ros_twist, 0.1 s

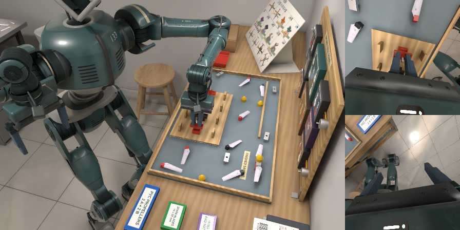R 280 -302 1059, 0 0 -100, 4 -100 0, 110. L 386 183 843, -1 0 -100, -90 -43 0, 13. Base. Camera 910 -468 1589, -54 54 -65, 73 69 -3

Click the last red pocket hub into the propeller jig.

right_twist: {linear: {x: 0.000, y: 0.000, z: 0.000}, angular: {x: 0.00, y: 0.00, z: 0.00}}
right_gripper: {position: 0.110}
left_twist: {linear: {x: 0.003, y: -0.005, z: -0.016}, angular: {x: 0.00, y: 0.00, z: 0.00}}
left_gripper: {position: 0.000}
cmd_vel: {linear: {x: 0.000, y: 0.000}, angular: {z: 0.00}}
